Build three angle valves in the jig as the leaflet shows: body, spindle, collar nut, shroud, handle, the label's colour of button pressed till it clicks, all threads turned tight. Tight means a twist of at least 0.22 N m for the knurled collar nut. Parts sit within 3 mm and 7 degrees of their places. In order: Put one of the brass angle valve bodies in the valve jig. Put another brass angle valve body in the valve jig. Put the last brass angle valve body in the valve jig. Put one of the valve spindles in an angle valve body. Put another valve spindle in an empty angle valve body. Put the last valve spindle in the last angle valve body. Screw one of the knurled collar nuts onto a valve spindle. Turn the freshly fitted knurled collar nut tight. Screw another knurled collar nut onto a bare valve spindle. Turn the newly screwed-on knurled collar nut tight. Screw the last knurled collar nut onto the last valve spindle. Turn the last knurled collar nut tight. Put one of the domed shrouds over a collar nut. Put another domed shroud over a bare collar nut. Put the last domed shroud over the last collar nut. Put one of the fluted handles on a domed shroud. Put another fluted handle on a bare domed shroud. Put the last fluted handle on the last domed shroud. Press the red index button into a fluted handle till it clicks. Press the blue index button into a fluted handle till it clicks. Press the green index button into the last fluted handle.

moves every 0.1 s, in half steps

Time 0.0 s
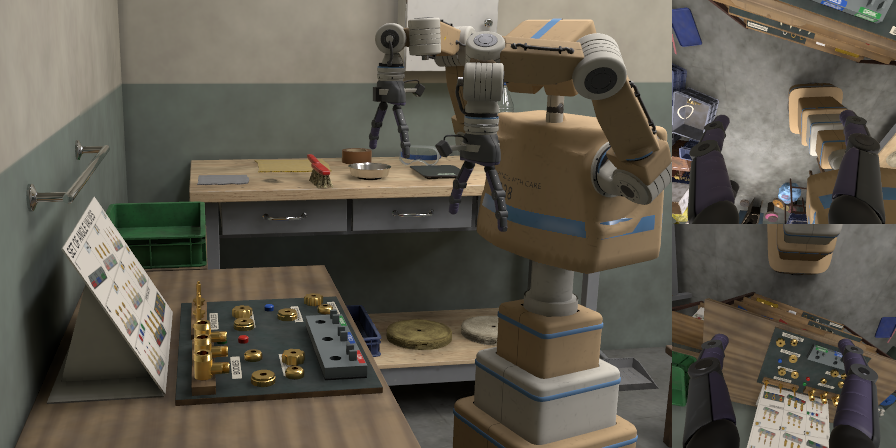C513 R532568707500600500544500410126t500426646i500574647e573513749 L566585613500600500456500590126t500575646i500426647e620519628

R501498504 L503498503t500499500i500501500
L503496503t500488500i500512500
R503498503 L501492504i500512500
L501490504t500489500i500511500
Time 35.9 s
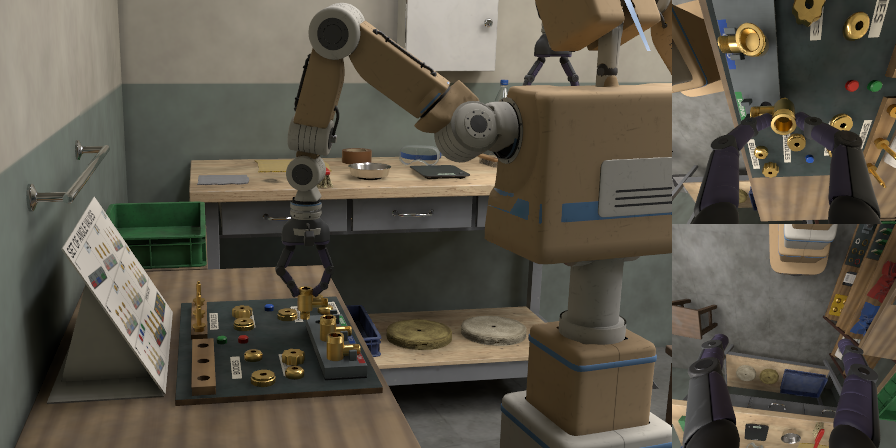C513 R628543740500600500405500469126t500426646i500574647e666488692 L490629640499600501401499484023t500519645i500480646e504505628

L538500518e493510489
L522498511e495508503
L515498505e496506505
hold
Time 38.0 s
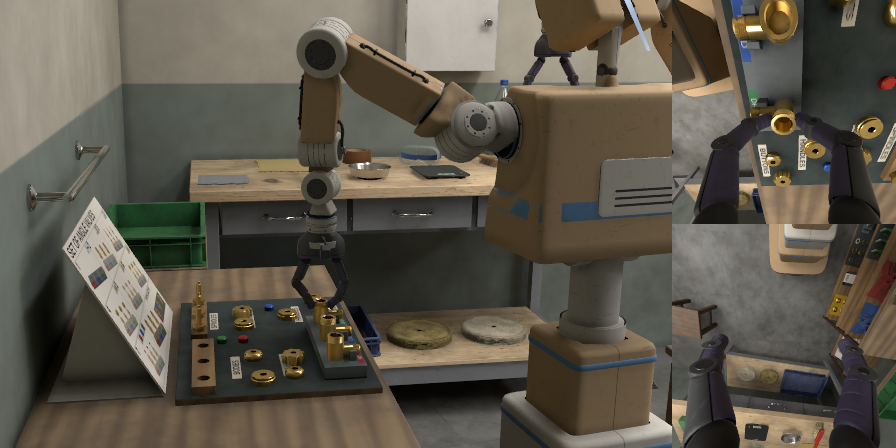C513 R628543740500600500405500469126t500426646i500574647e666487693 L496637643500600500401500484023t500519645i500480646e499512627

L503498499
hold
hold
L503498499t500487495i500520492
L503496499498500499500t500499500i500501500
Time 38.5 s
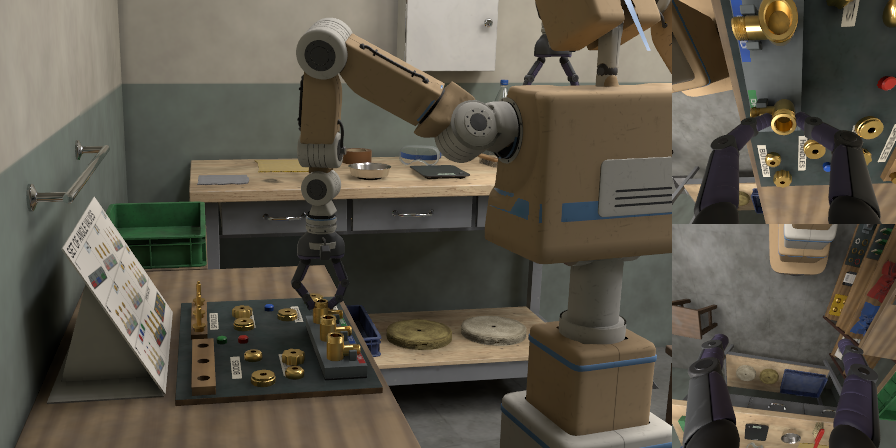C513 R628543740500600500405500469126t500426646i500574647e666487693 L496637642500600500401500484024t500520645i500480646e499512627

Lt500502500i500498500
Lt500503500i500496500
Lt500507500i500493500
Lt500509500i500492500
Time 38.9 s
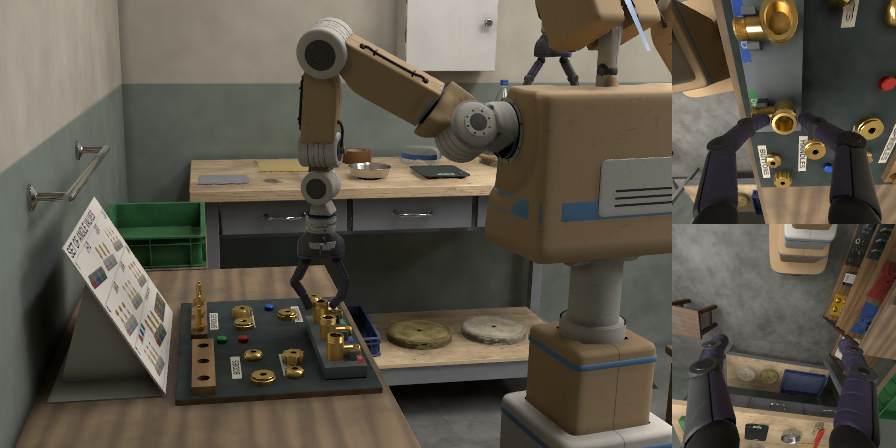C513 R628543740500600500405500469126t500426646i500574647e666487693 L496637643500600500401500484036t500526646i500474646e499512627

Lt500506500i500494500
L503494499t500496500i500504500
L501474496t500496501i500504501
L496456492t500496501
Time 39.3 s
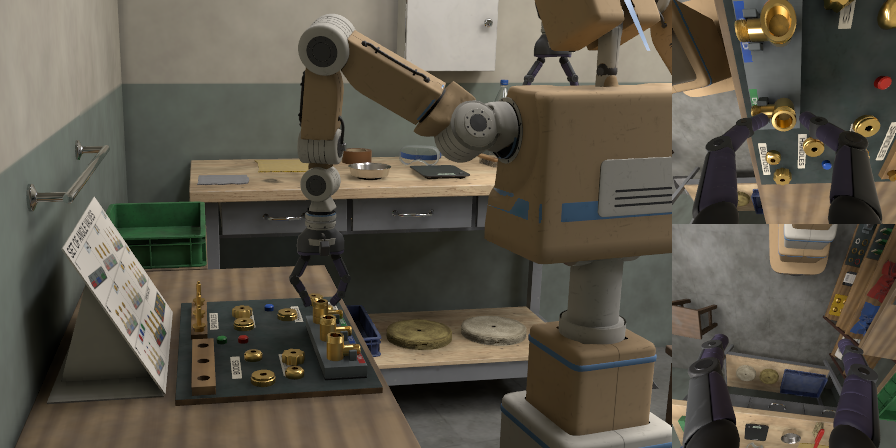C513 R627543740500600500405500469126t500426646i500574647e666487693 L495633642500600500401500484035t500526646i500474647e500510627

L475454473t500496500i500504500
L452466453t500496499i500506499e517478474
L435480440t500487496i500519494e506492473
L426488435t500496499i500506498e498504474
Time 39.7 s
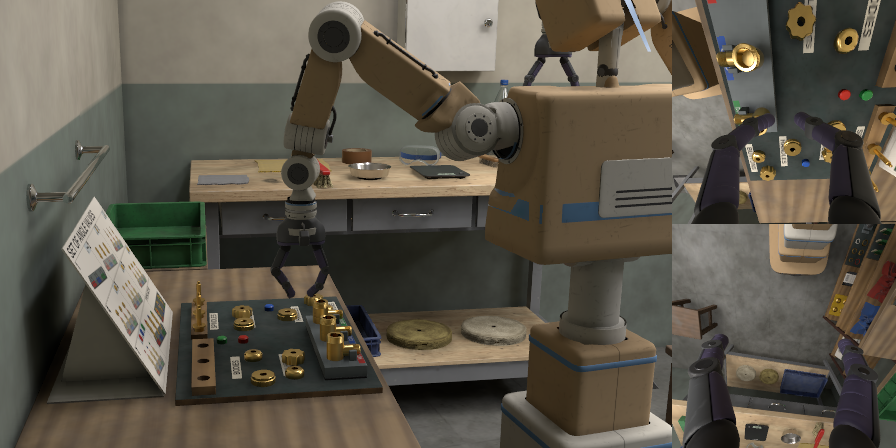C513 R628543740500600500405500469126t500426646i500574647e666488692 L484628633500600500401500484015t500517644i500486644e504505621

L428494435t500489497i500515495e491514474
L436496442499500502500t500505502i500492503e490518480
L456496459e491514489
L473496473
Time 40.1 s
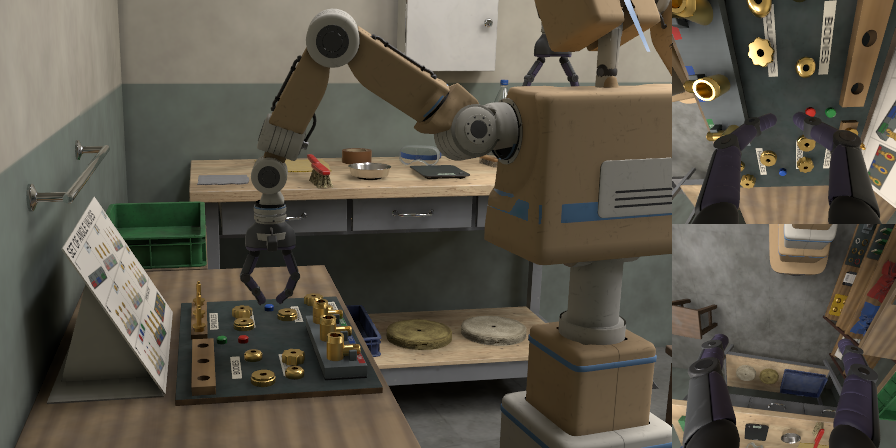C513 R628543740500600500405500469126t500426646i500574647e666488692 L472627622500600500401500484021t500520645i500482646e502507617

L486498485t500503501
L494498492
hold
hold
hold
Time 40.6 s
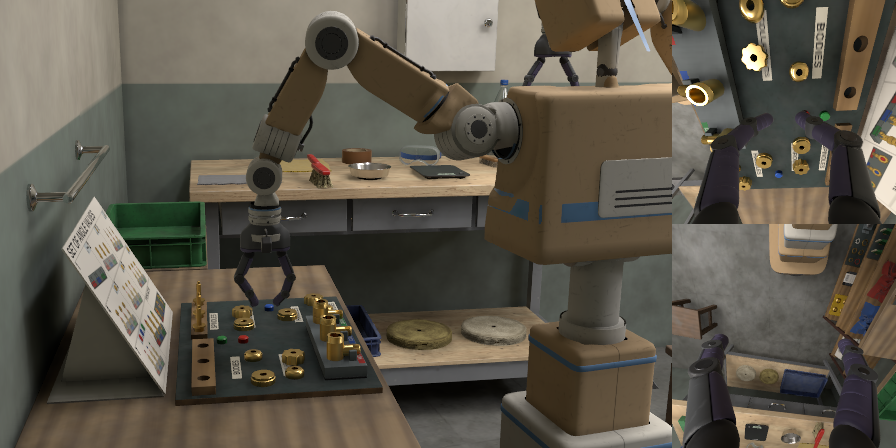C513 R628543740500600500405500469126t500426646i500574647e666488692 L470628621500600500401500484025t500521646i500479646e502508616

B502500500
B509500499
L503496499 B518499499
B526498500
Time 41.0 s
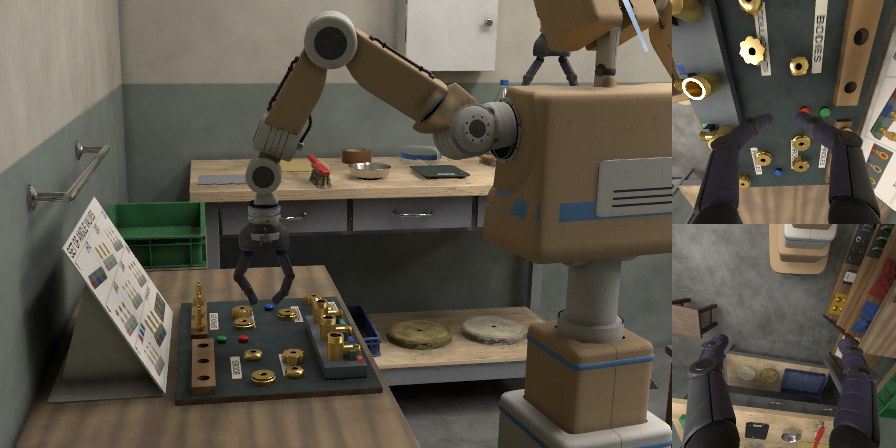C513 R627543743500600500405500469126t500426646i500574647e665488696 L470628624500600500401500484026t500521646i500479646e501508620

B533497500
B539497500
B543497500
B544497500
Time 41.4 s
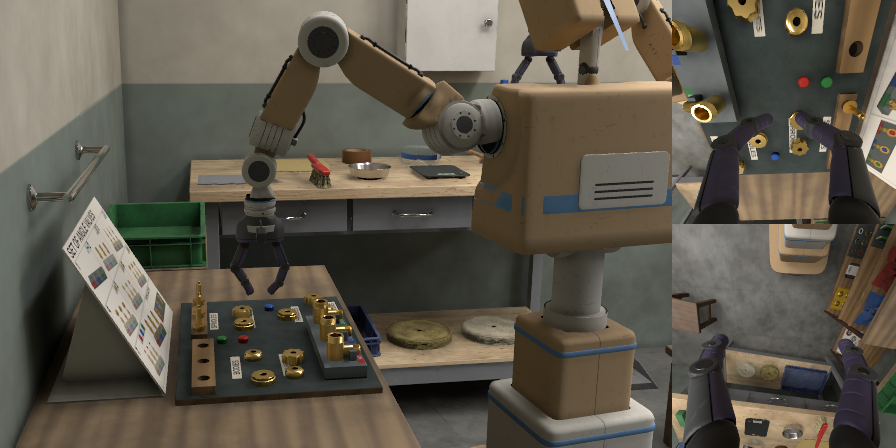C513 R623543759500600500405500469126t500426646i500574647e661488711 L466627640500600500401500484026t500521646i500479646e497508635

B543497500
B538497500
B532497500
B524498500
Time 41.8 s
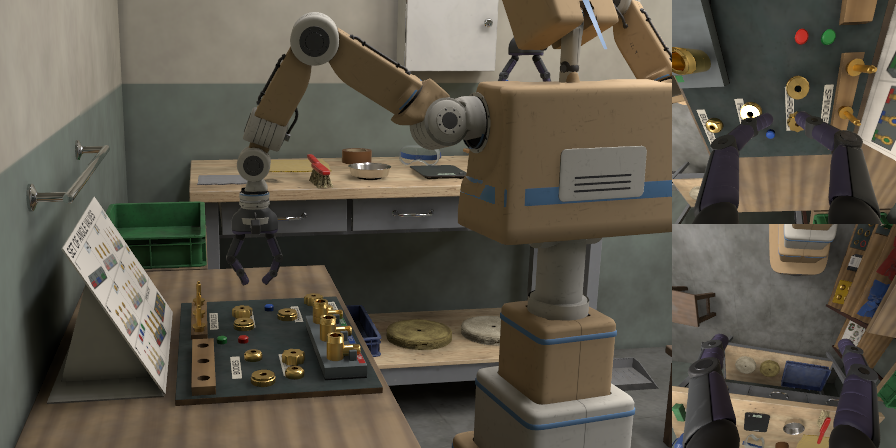C513 R619543775500600500405500469126t500426646i500574647e658487727 L462628656500600500401500484026t500521646i500479646e493508651

B515499499
hold
hold
hold
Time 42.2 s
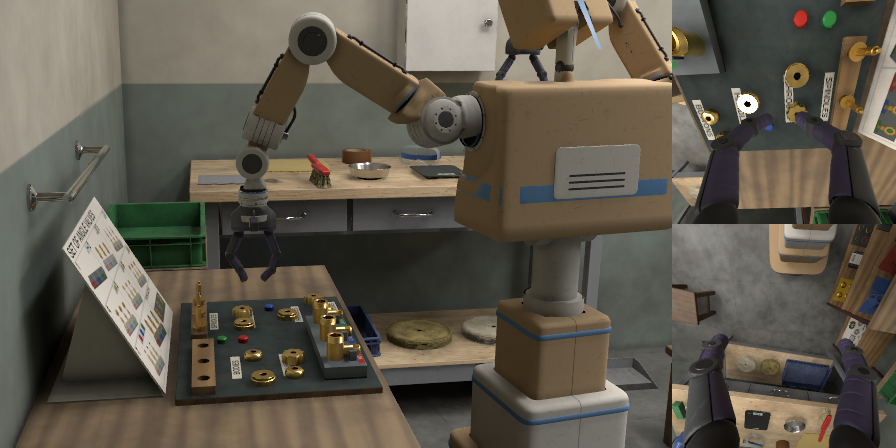C513 R619543778500600500405500470126t500426646i500574647e657487730 L461628660500600500401500484026t500521646i500479646e492508655

hold
hold
hold
hold
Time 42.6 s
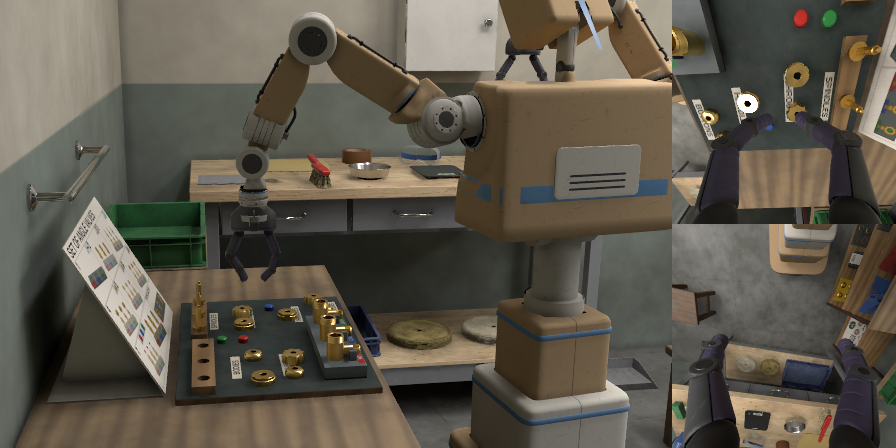C513 R619543779500600500405500470126t500426646i500574647e656488731 L461628660500600500401500484026t500521646i500479646e492508655

hold
L479498479
L454500458
L434504442
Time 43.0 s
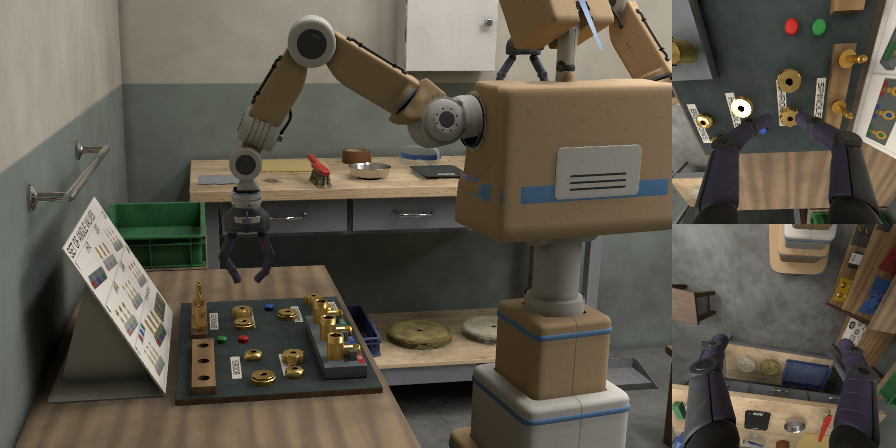C513 R619543779500600500405500470126t500426646i500574647e657488731 L456628656500600500401500484026t500521646i500479646e491510653

L427508433
L427510433
L435508440
L452504453
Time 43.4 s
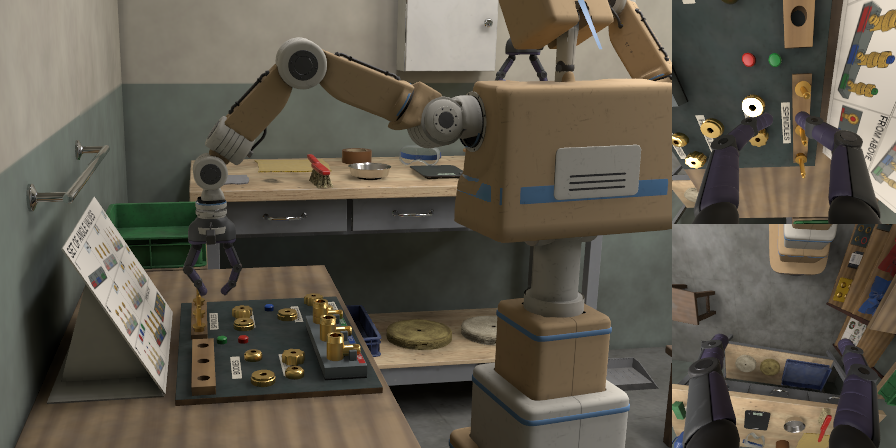C513 R618543778500600500405500470126t500426646i500574647e657488731 L441630643501600500401501484026t500521646i500479646e487521648

L468500469
L484498484
L495498490
L500498494
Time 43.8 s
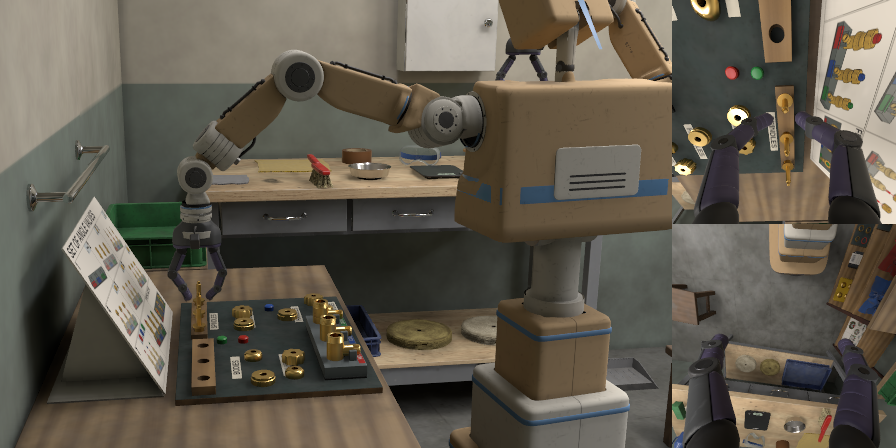C513 R619543779500600500405500470126t500426646i500574647e657488731 L436631638500600500401500484026t500521646i500479646e485525647

hold
hold
hold
hold
L503510499
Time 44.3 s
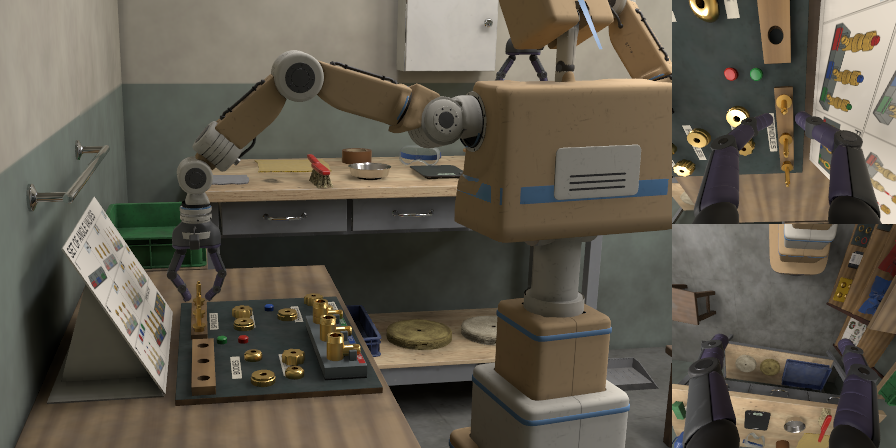C513 R619543778500600500405500470126t500426646i500574647e657488731 L436631638500600500401500484026t500521646i500479646e485525646

L503524499
L503532499
L503530499t500495500i500505500
L503522499
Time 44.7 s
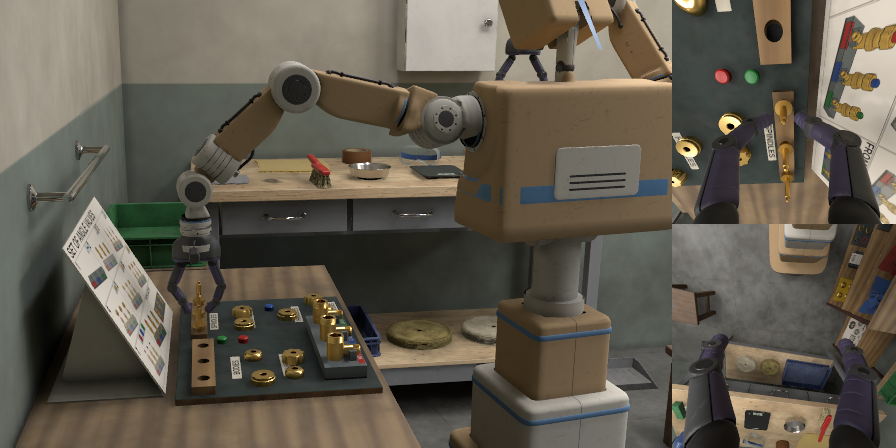C513 R619543778500600500405500470126t500426646i500574647e657488731 L435638638500600500401500484021t500519646i500481646e484530646

L503514499t500495500
Lt500495500i500505500
Lt500495500i500505500
L504496499t500495500i500505500
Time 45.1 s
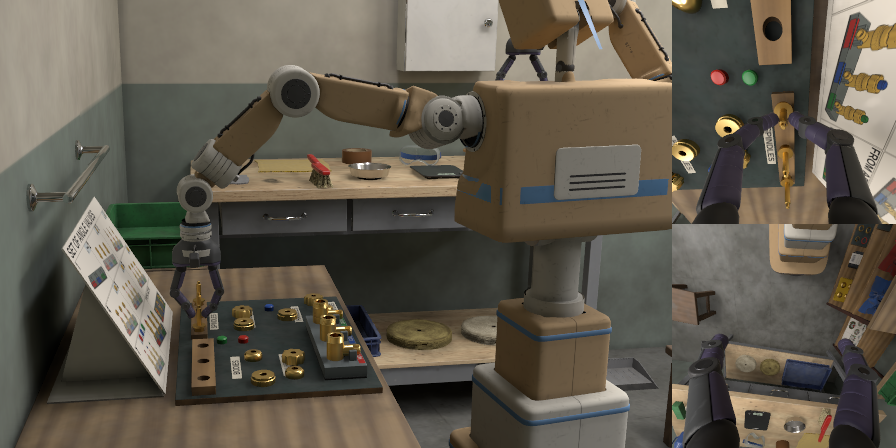C513 R619543778500600500405500470126t500426646i500574647e657488731 L435640638500600500401500484009t500513646i500487647e483532646

Lt500495500i500505500
Lt500499500i500501500
Lt500496498i500507497
Lt500492496i500513494
Lt500489495i500516493
L503492499i500515493
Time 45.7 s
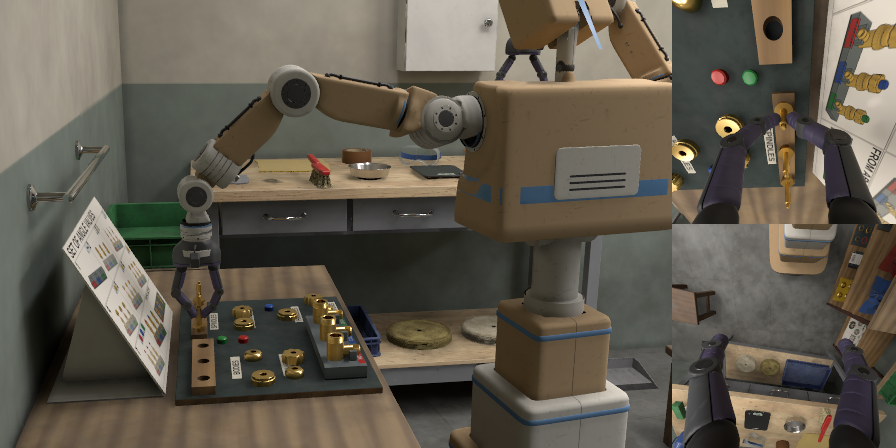C513 R619543778500600500405500470126t500426646i500574647e657488731 L436640638500600500401500484005t500511646i500489646e483532646

L503474499t500489495i500515493
L506454495
L521448488503500499500
L541452477
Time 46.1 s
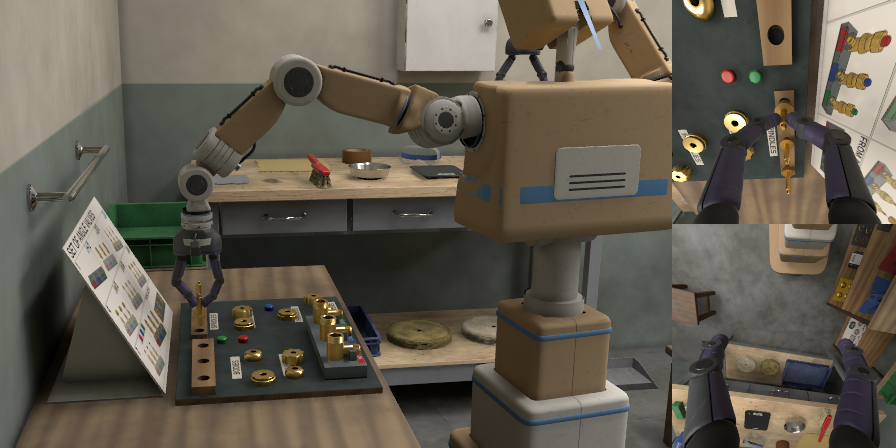C513 R619543779500600500405500470126t500426646i500574647e657488731 L437633637500600500401500484005t500510646i500489646e485526646

L564462462500500500500
L584468447
L596474440e529450488
L598476441
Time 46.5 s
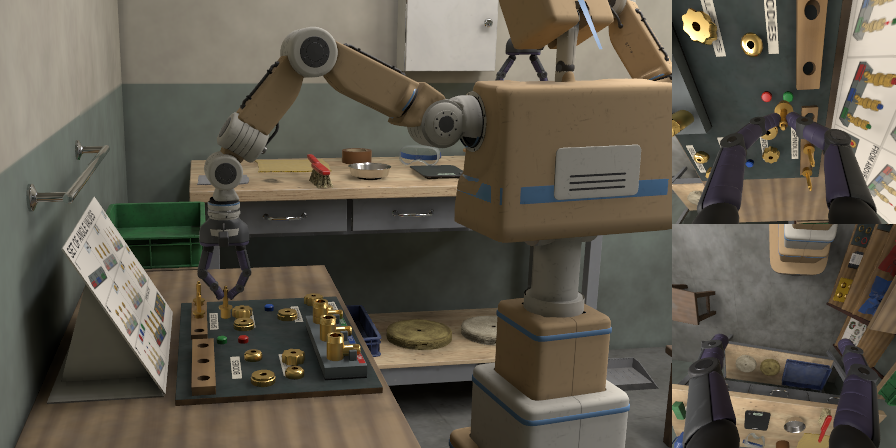C513 R619543778500600500405500470126t500426646i500574647e657488731 L453627627499600500401499484005t500510646i500489646e492513643

L596478442
L598480441
L598482441
L596484440
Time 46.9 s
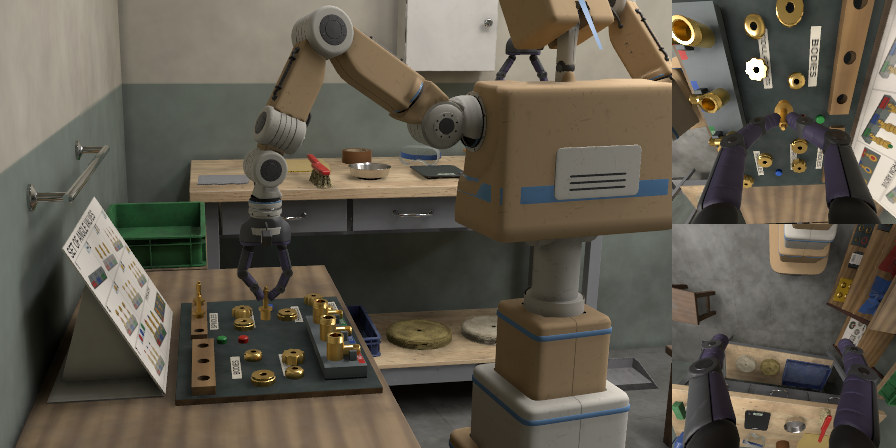C513 R619543778500600500405500470126t500426646i500574647e656488731 L473623615499600500401499484005t500510646i500489646e498506639

L596484440
L596486442
L593488443
L583492449
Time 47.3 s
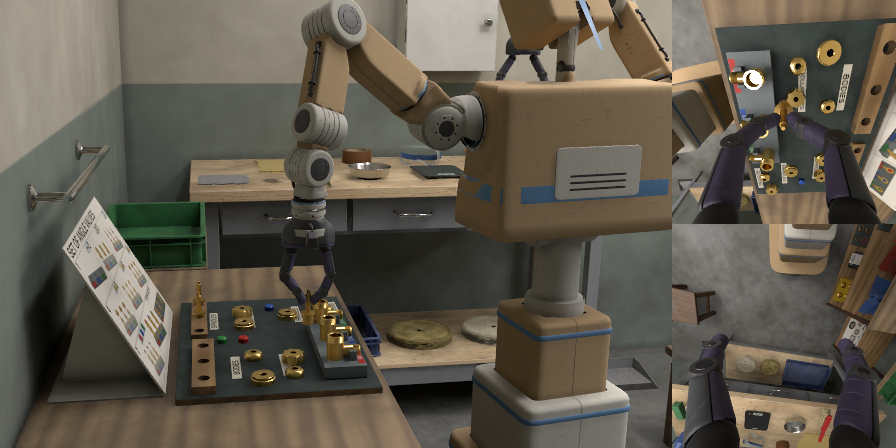C513 R619543778500600500405500470126t500426646i500574647e656488731 L493621602499600500401499484005t500510646i500489646e503503633

L564496462
L544500474
L526502485
L513500492
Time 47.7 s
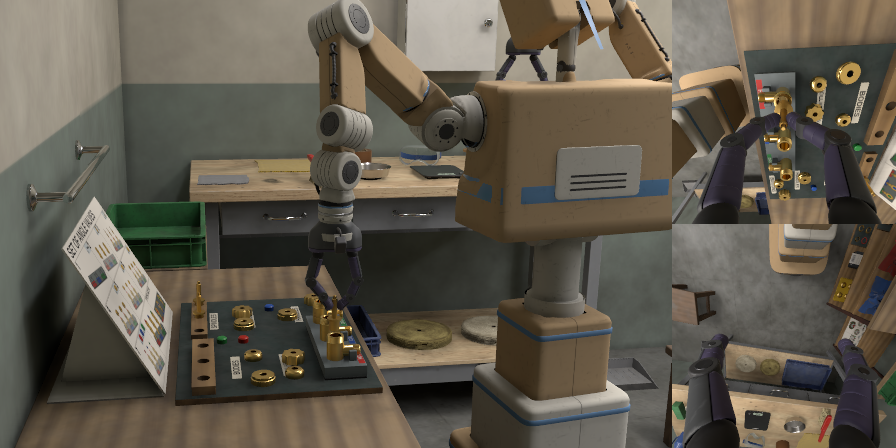C513 R619543778500600500405500470126t500426646i500574647e656488731 L503621596500600500401500484005t500510646i500489646e505504628

hold
L505498497
L503498499
hold
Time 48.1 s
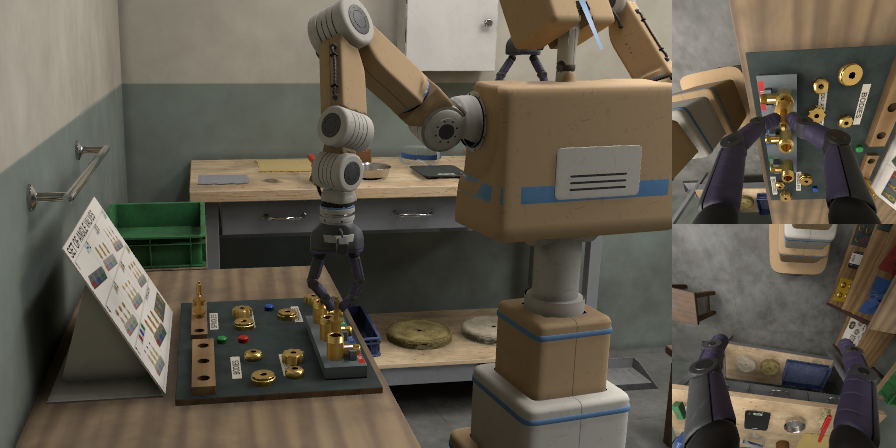C513 R619543778500600500405500470126t500426646i500574647e656488731 L503621596500600500401500484005t500510646i500489646e505504628

hold
hold
L503500499
L502504501
L502506501
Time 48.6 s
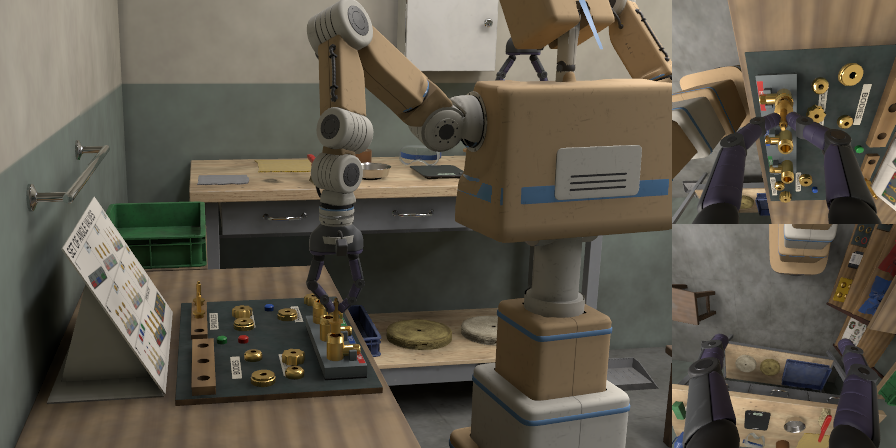C513 R619543778500600500405500470126t500426646i500574647e656488731 L503622596500600500401500484005t500510646i500489646e505504628

L502508501
L503508499
L503508499
L503508499
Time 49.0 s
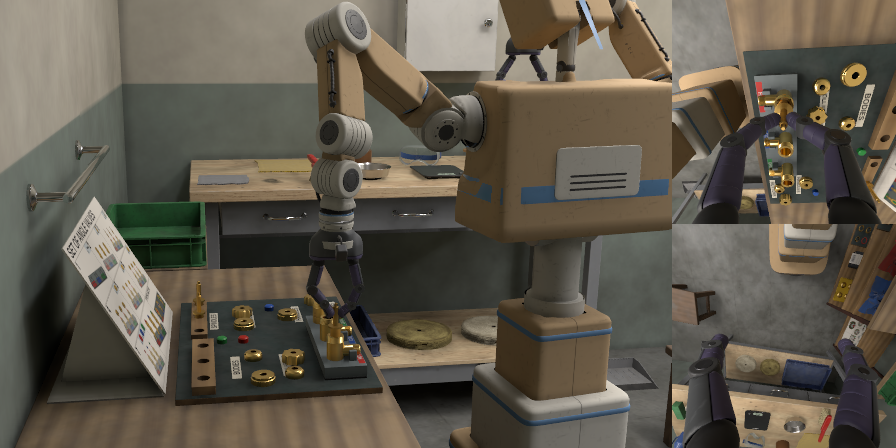C513 R619543778500600500405500470126t500426646i500574647e656488731 L503624596500600500401500484005t500510646i500489646e504506627

L503508499
L503508499
L503508499
L503506499
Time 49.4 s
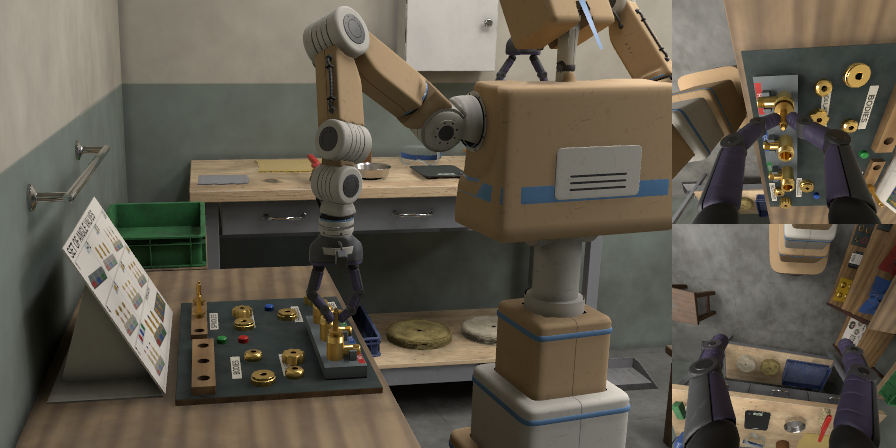C513 R619543778500600500405500470126t500426646i500574647e656488731 L503627596500600500401500484005t500510646i500489646e503508625

L503506499
L503504499
L503502499
hold
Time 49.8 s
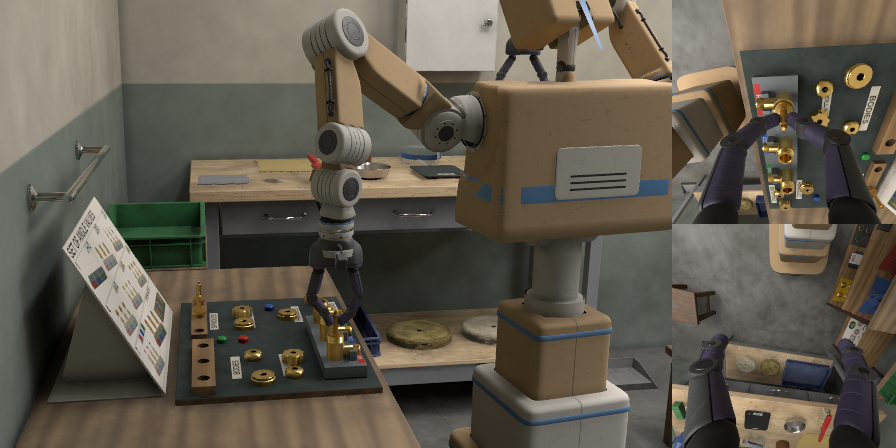C513 R619543778500600500405500470126t500426646i500574647e656488731 L503628596500600500401500484006t500511646i500489646e503509625

hold
Lt500495498i500508497
L503496499t500499500i500501500
Lt500502500i500498500
Lt500504500i500496500
Lt500509500i500491500
Lt500509500
Lt500506500i500495500
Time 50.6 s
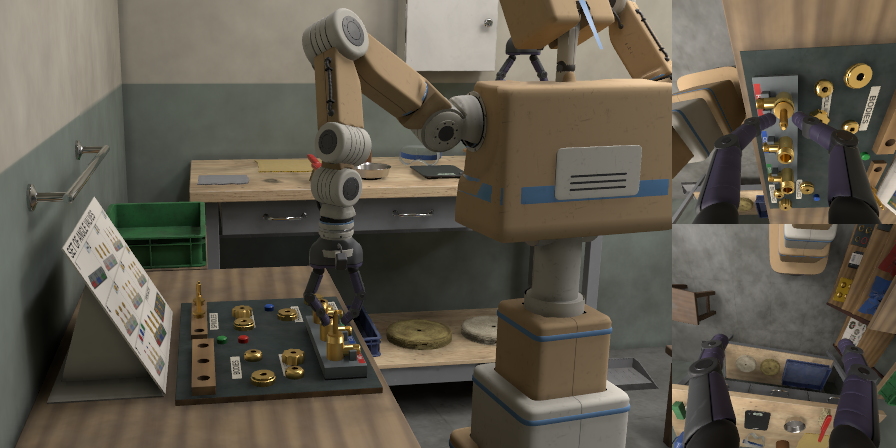C513 R619543778500600500405500470126t500426646i500574647e656488731 L503628596500600500401500484021t500519646i500481647e503509625

Lt500502500
L503494499i500499500
L500470500
L494448505
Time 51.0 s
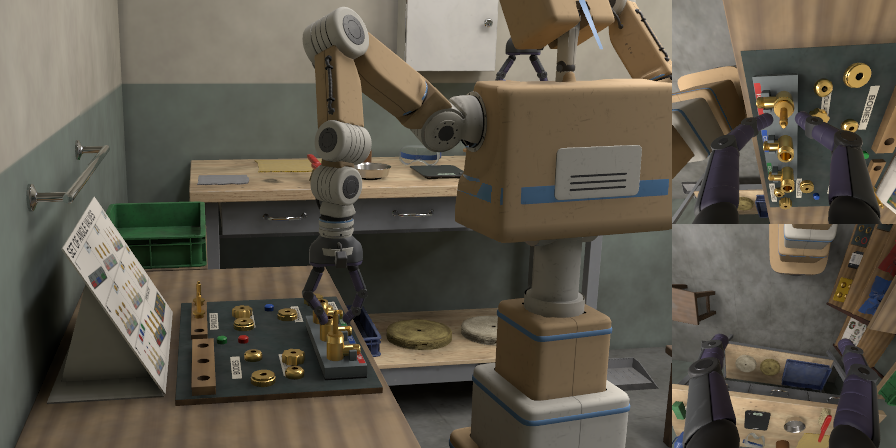C513 R619543778500600500405500470126t500426646i500574647e656488731 L503626596500600500401500484025t500521646i500479646e504507626

L473446525
L450460547
L428478561
L422494568
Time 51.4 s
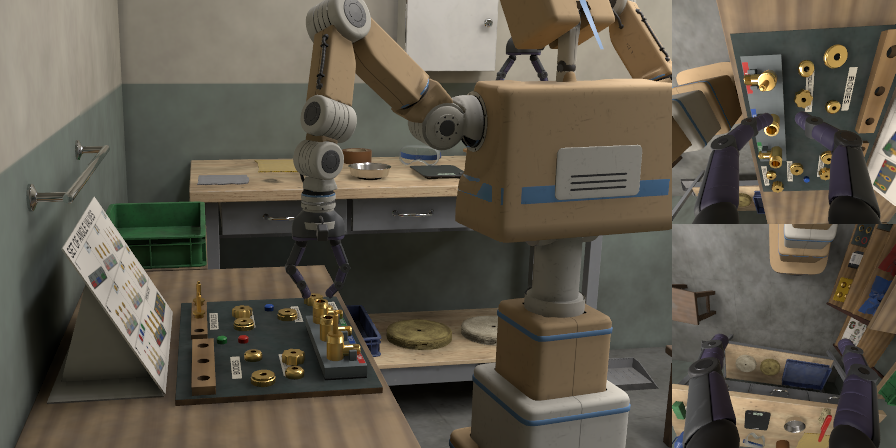C513 R619543779500600500405500470126t500426646i500574647e656488731 L493617605500600500401500484026t500521646i500479647e504500636

L420504569
L419510571
L419514571
L419516571
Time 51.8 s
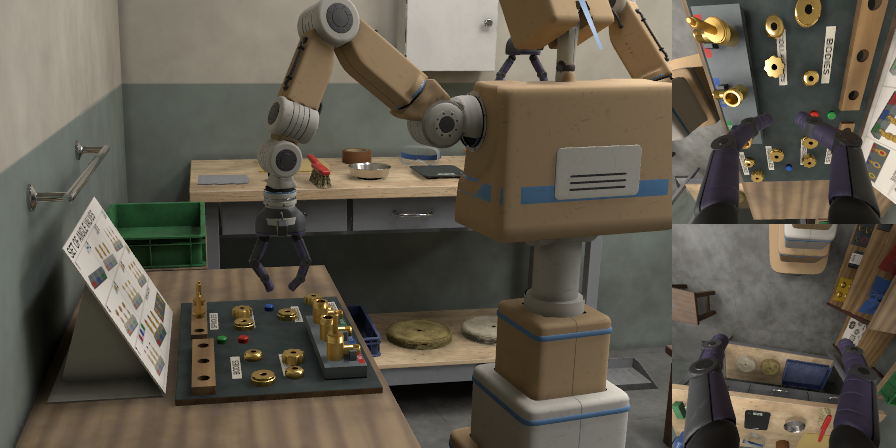C513 R619543778500600500405500470126t500426646i500574647e656488731 L476620620501600500401500484026t500521646i500479647e499502644

L421518572
L422520570
L422520570
L422520570
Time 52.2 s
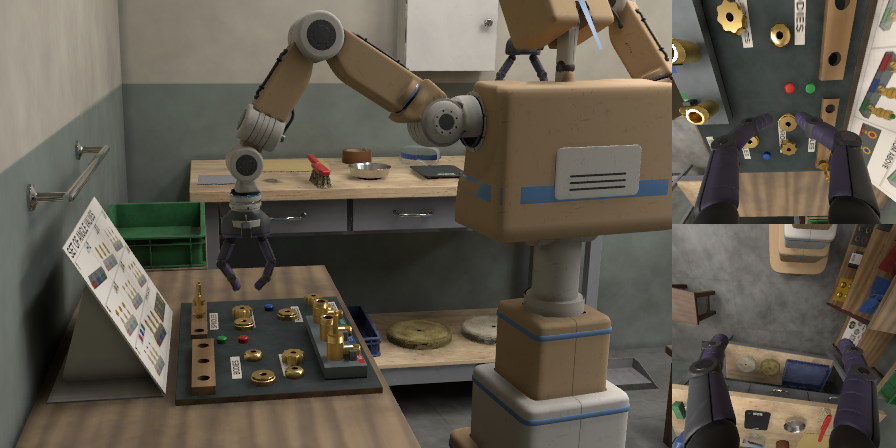C513 R619543778500600500405500470126t500426646i500574647e657488731 L458624635501600500401501484026t500521646i500479647e493508648

L422520570
L422518570
L427516565
L433514559
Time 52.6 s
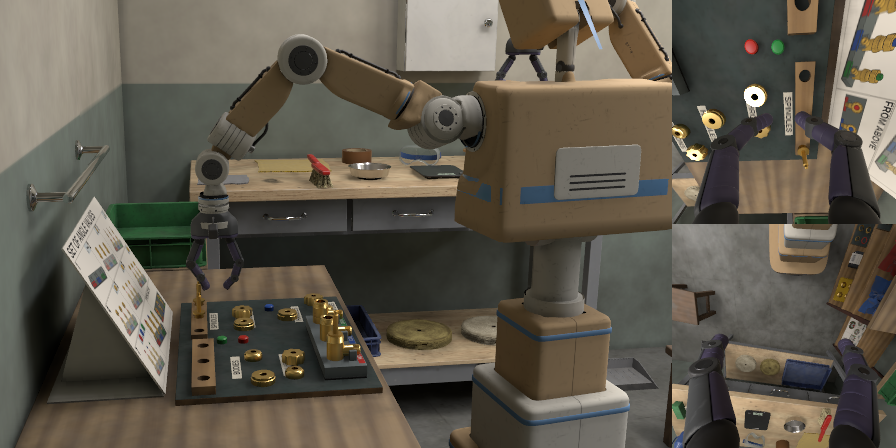C513 R619543779500600500405500470126t500426646i500574647e657488731 L441629650501600500401501484026t500521646i500479647e486519653

L451510543
L468504528
L483500514
L494498506
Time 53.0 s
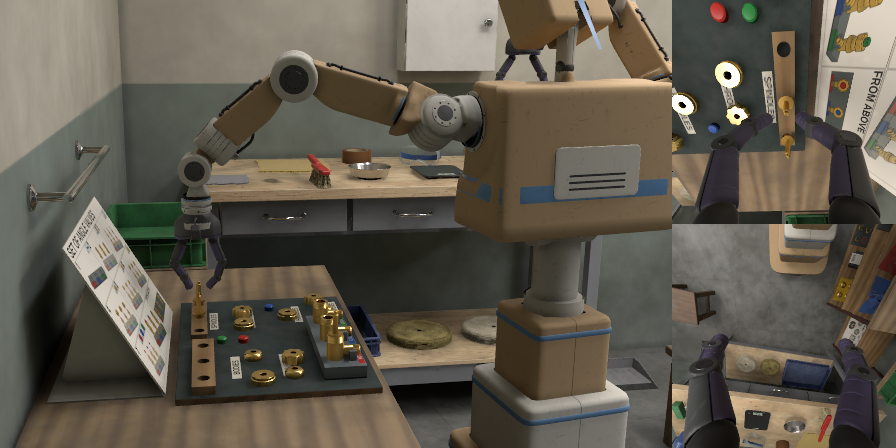C513 R619543779500600500405500470126t500426646i500574647e657488731 L433631657501600500401500484026t500521646i500479647e484526656

hold
L502496501
hold
hold
hold
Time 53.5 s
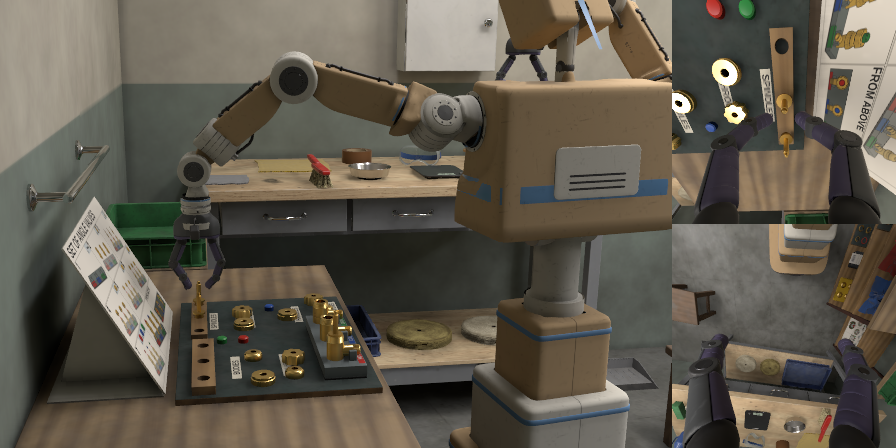C513 R619543779500600500405500470126t500426646i500574647e657488731 L432631658500600500401500484026t500521646i500479647e483526657

L503508497
L503522499
L503530499
L503530497t500495500i500505500
